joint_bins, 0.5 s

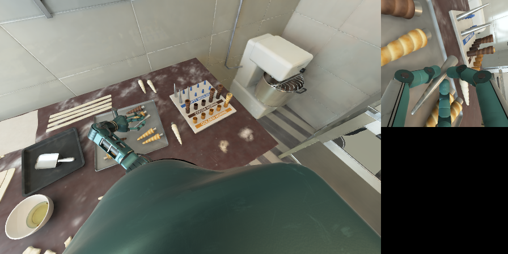R joints -25 32 71 -40 -79 140, 594 24 840, 15 -88 -45, -75 -39 53, 15, tips 0 -16 152, 11 6 150, -15 9 152. Torso joints 594. Base. Camera 89 -32 1472, 44 -24 -86, -48 -88 0

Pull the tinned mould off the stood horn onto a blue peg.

141 134 119 126 127 53 19 128 128 128 128 128 128 128 128 128 128 128 128 128
